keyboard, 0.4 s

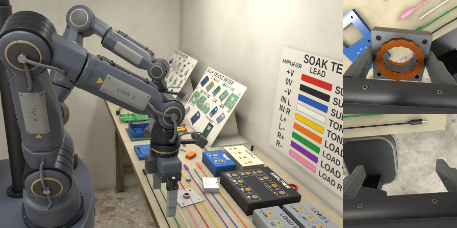R -3 478 737, 0 100 0, 30 0 -95, 110. L -34 487 1199, 0 100 0, -36 0 -93, 78. Base. Camera 646, 1 34 94, 100 -3 0

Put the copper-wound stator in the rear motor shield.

R> s1 L> s1 x10 B 1 9 0.0
